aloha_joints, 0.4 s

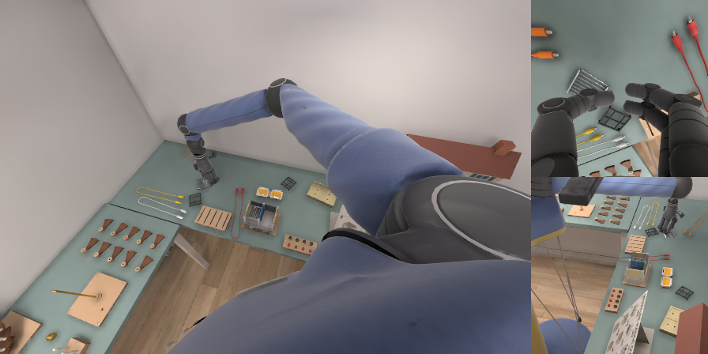R joints 77 18 -105 69 -71 0 -54, 827 -75 74, -10 2 -99, -95 -28 10, 14, tips 0 -19 158, 15 18 160, -15 17 160. Torso joints 928. Base. Camera 125 -41 935, 53 -30 -80, -49 -87 0
[1.340, 0.315, -1.834, 1.212, -1.233, -0.004, -0.945, 0.09, 0.000, -0.019, 0.158, 0.015, 0.018, 0.160, -0.015, 0.017, 0.160, 0.928, 0.000, 0.000, 0.000]

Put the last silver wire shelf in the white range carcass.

[1.304, 0.216, -1.796, 0.972, -1.256, 0.031, -0.783, 0.09, 0.000, -0.019, 0.158, 0.015, 0.018, 0.160, -0.015, 0.018, 0.160, 0.928, 0.000, 0.000, 0.000]
